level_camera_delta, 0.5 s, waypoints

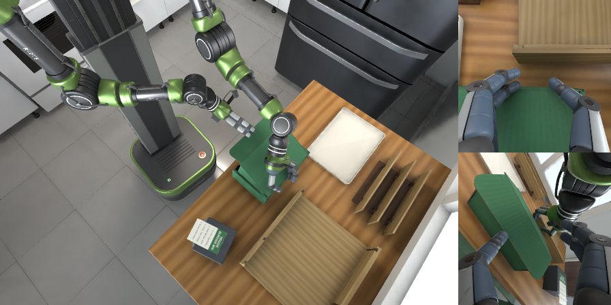R 71 813 443, 80 35 -49, 2 -84 -55, 86, tips 0 -53 145, 12 50 147, -12 50 147. L 204 902 275, 36 85 -39, -74 0 -68, 45, tips 0 31 145, 12 -31 146, -12 -30 146. Base. Camera 993, 0 92 40, 100 0 0

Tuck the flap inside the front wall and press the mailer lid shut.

R511508489499500500497t500504500i500500500m500500500 L500501501500500500501t500500500i500500500m500501499 B500500500
